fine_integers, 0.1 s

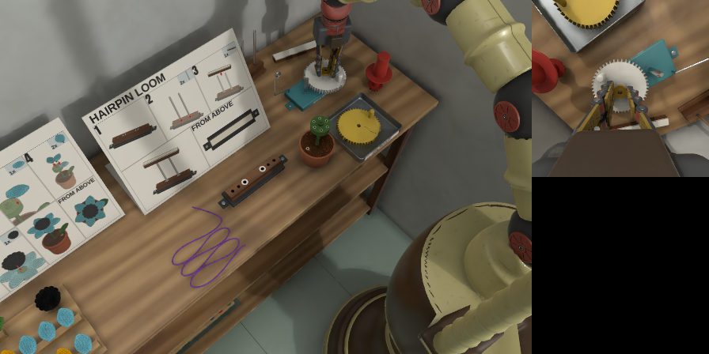R 747 -42 60, -1 0 -100, 29 96 0, 25. Base. Camera -13 569 1145, 42 -24 -87, -47 -88 1
74662,-4235,6002,-4590,-30964,0,2503,0,0,0

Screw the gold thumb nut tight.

74650,-4267,6024,-9449,-29890,0,1759,3,7,0
